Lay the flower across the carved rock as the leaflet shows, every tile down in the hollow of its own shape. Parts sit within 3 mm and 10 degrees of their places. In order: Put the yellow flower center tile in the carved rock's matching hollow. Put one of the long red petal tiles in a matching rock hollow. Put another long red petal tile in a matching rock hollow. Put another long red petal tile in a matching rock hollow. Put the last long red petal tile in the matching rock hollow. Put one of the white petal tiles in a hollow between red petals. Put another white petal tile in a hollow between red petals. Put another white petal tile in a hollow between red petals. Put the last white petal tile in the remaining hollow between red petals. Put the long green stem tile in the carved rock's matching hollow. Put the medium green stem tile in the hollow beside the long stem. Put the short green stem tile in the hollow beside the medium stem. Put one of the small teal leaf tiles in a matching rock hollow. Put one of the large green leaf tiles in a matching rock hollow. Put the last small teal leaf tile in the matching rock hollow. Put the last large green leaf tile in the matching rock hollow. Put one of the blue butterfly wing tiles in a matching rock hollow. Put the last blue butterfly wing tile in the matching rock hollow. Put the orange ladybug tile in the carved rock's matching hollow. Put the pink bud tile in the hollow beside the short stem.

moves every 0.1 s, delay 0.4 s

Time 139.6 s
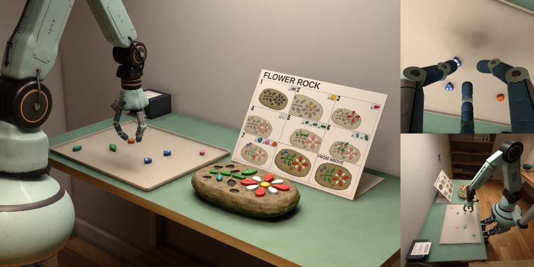C520 R448664689501600500441501581033t500475646i521512646m479512647e419531647

R452510528500496501500
R455512527501496501500
R458515526501496501500
R465516521500496501500
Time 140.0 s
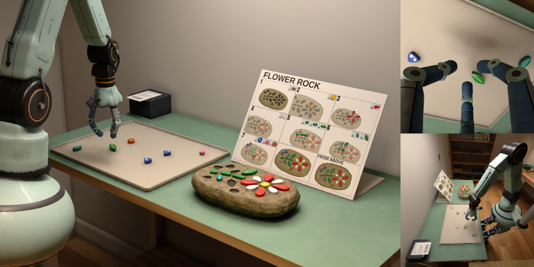C520 R424666703501600500436501577033t500475646i521512646m479512647e411532655

R476517514500497501500
R488515508
R495509503501499501500
R498503501
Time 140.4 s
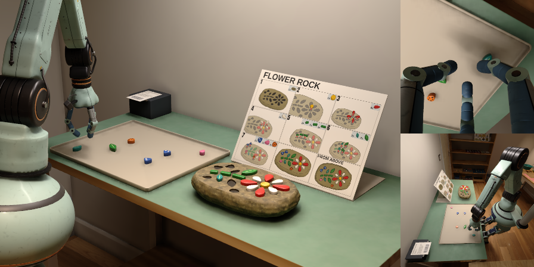C520 R405671714501600500431501573033t500475646i521512646m479512647e404538666

hold
hold
R501506500500501500500t500502499i498499499m503498499
R500511500500502500500t500503499i496498498m505497498
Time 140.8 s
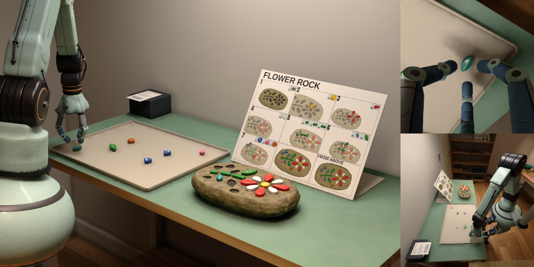C520 R400676717500600500430500571033t500475646i521512646m479512647e403541669

R500512501t500501500i498499500m502499500
R500512500t500502500i497499499m502499499
R500509500i498499500m502499500
R500506500t500500501i500500501m501500500
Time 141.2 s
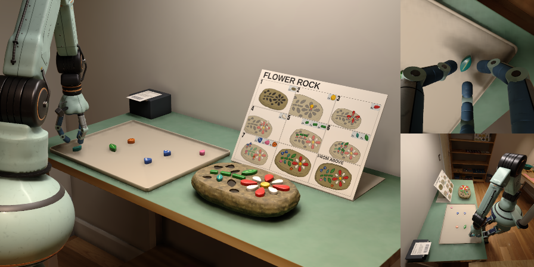C520 R400678716500600500430500572031t500476646i521512646m480512646e403542671

R500503500t500501500i498499500m503498500
Rt500500501i502501501m497501501
hold
Rm497502501
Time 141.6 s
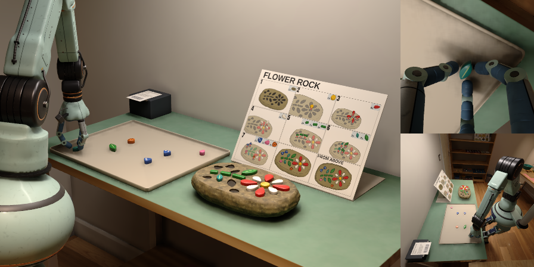C520 R400682717500600500431500572025t500478646i518510645m483510645e404544674

Rt500505500i497498501m503498501
Rm504498500
Rt500506500i496497500m505497500
Rt500506500i495497500m505497500
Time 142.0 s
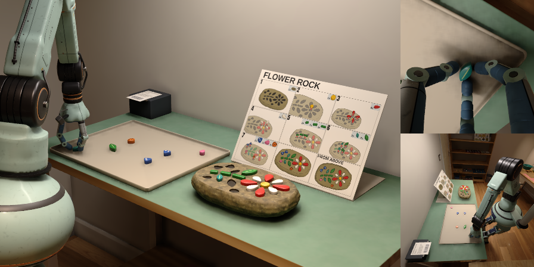C520 R400683717500600500431500572027t500478647i518511646m482510646e404545674

Rt500501499i498499499m501499499
Rt500504498i494497497m505497497
R500499500
R500494500i496497498
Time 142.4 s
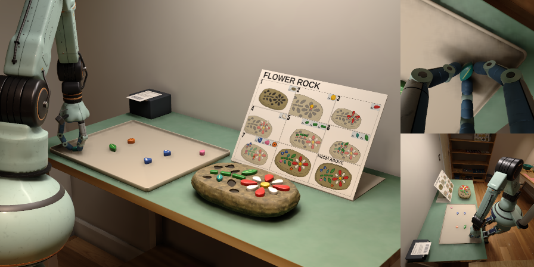C520 R400683717500600500431500572020t500483647i516509647m484509647e404544674

R502487499
R510480494
R519475488500501500500
R530475481
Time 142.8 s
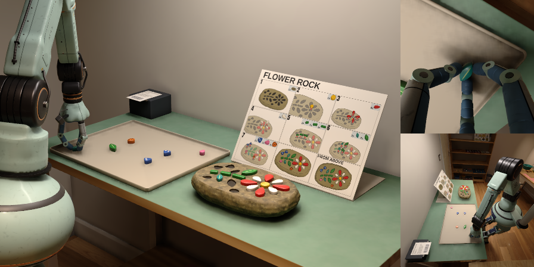C520 R400683717500600500431500572018t500483647i515509647m485508647e404544674

R539478477500502500500
R543483475
R544486474499502499500
R544490474
